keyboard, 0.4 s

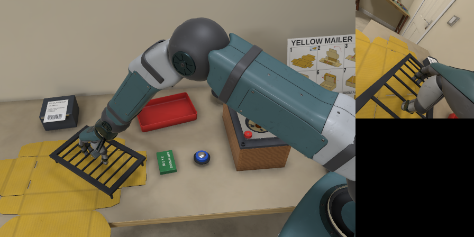R -274 740 614, -1 100 -1, -83 0 56, 57, tips 15 11 124, 24 83 125, 6 83 125. Base. Camera 839, -2 69 72, 100 3 0

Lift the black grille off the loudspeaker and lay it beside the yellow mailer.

> d1 f49 x15
